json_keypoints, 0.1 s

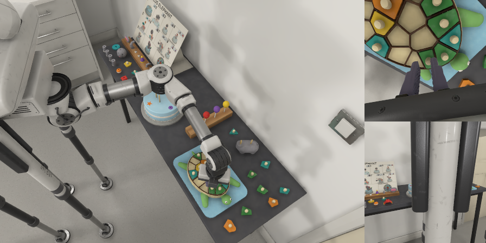R 741 -258 857, 0 -1 -100, 94 -33 0, 20. Base. Camera 567 -597 1828, 9 56 -83, 99 -16 0
{"arm": {"points": [741.1, -257.0, 977.0, 721.8, -251.1, 857.1, 759.3, -264.4, 857.0]}, "base": [0.0, 0.0, 0.000]}

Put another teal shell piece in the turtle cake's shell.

{"arm": {"points": [724.4, -215.9, 1001.0, 700.9, -208.1, 881.1, 746.7, -225.2, 881.0]}}
